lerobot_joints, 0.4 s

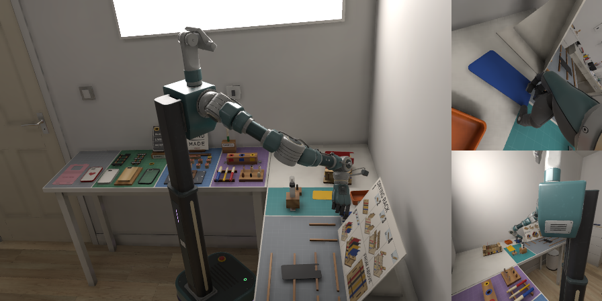R joints 34 62 -60 63 54 -89 134, 365 -571 5, -7 8 -99, -68 -73 -1, 20, tips 18 22 107, 18 69 108, 6 44 68, -10 40 60, -21 39 54. Torso joints 805. Base. Camera -797 -1478 1115, 49 74 -46, 80 -59 -11
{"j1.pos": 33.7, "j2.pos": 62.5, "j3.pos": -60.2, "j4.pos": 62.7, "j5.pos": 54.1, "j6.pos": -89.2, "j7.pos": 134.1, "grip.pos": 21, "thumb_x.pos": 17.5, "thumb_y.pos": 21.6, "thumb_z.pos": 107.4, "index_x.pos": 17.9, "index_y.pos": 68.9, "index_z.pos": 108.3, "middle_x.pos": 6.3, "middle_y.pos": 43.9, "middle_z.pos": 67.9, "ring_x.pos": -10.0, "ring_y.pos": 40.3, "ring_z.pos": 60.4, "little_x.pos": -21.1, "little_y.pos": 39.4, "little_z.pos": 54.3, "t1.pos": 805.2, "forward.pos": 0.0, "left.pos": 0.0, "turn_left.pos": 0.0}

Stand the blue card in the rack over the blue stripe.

{"j1.pos": 34.0, "j2.pos": 64.3, "j3.pos": -59.5, "j4.pos": 65.5, "j5.pos": 54.7, "j6.pos": -91.0, "j7.pos": 134.4, "grip.pos": 5, "thumb_x.pos": 17.8, "thumb_y.pos": 36.7, "thumb_z.pos": 102.1, "index_x.pos": 19.9, "index_y.pos": 53.9, "index_z.pos": 100.3, "middle_x.pos": 6.3, "middle_y.pos": 43.9, "middle_z.pos": 63.5, "ring_x.pos": -10.0, "ring_y.pos": 41.3, "ring_z.pos": 57.4, "little_x.pos": -21.3, "little_y.pos": 40.9, "little_z.pos": 51.2, "t1.pos": 805.3, "forward.pos": 0.0, "left.pos": 0.0, "turn_left.pos": 0.0}
